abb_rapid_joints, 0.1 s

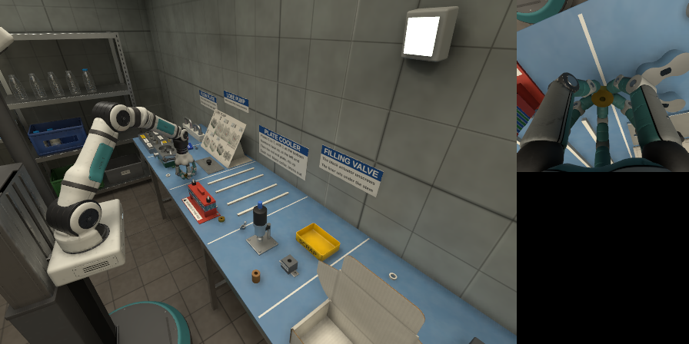R joints -45 38 87 0 55 18, 489 424 54, 0 0 -100, 89 45 0, 23, tips 0 -20 145, 20 -4 145, 12 15 144, -12 15 144, -19 -5 145. Torso joints 644. Base. Camera 323 -829 786, 38 77 -51, 90 -44 0
MoveAbsJ [-44.6,37.6,87.3,0.1,54.8,17.6], vmax, fine, tool0;
g_MoveTo 22.8;
Set_thumb [0.0,-19.8,144.9];
Set_index [19.5,-4.2,144.9];
Set_middle [11.9,14.8,144.4];
Set_ring [-11.8,15.4,144.5];
Set_little [-19.2,-5.4,145.0];
Set_torso [644.5];
Set_base [0.0,0.0,0.0];

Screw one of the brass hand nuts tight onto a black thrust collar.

MoveAbsJ [-44.6,36.1,86.7,0.1,57.0,17.5], vmax, fine, tool0;
g_MoveTo 8.0;
Set_thumb [0.0,5.5,127.5];
Set_index [-16.5,2.8,116.9];
Set_middle [-10.0,-12.3,118.4];
Set_ring [9.7,-12.1,118.0];
Set_little [16.8,3.6,117.0];
Set_base [0.2,0.0,0.0];
